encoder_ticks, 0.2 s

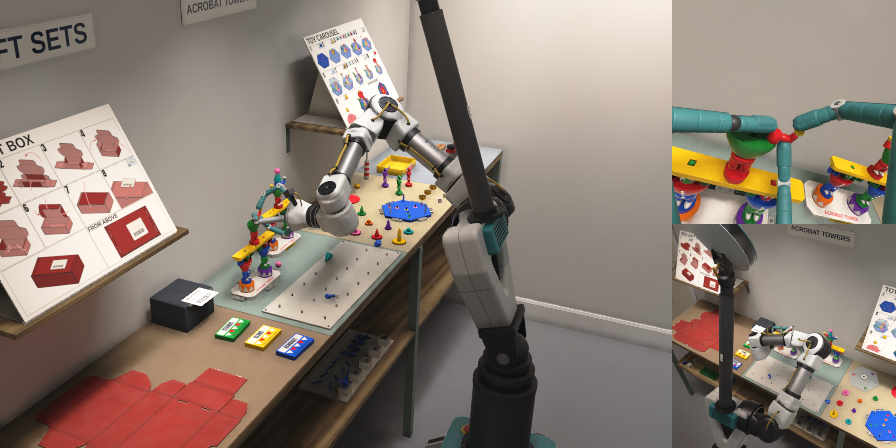R joints 142 12 -108 116 -140 97 29, 722 18 196, 98 -14 -17, -16 -98 -9, 19, tips 0 -14 166, 14 9 167, -15 9 168. Torso joints 126. Camera -229 1682 1002, 35 -84 -40, -92 -39 0
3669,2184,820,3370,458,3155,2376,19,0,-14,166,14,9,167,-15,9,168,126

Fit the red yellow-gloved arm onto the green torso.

3669,2184,819,3370,458,3155,2377,4,0,-12,165,9,7,165,-10,6,166,126
